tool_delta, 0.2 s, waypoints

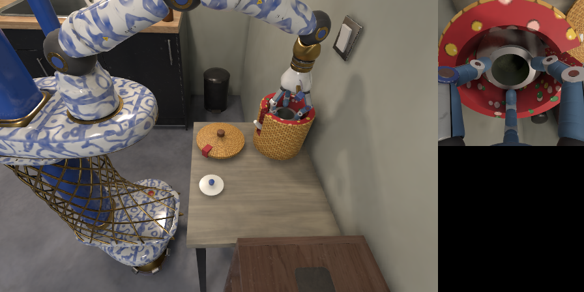R 238 439 578, 0 100 1, -77 -1 64, 62, tips 0 -39 147, 34 20 146, -34 20 147. Base. Camera 591, 3 73 68, 100 -4 0

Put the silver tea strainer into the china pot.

R500500500500500500504t500498500i501500501m498501500 B500500500
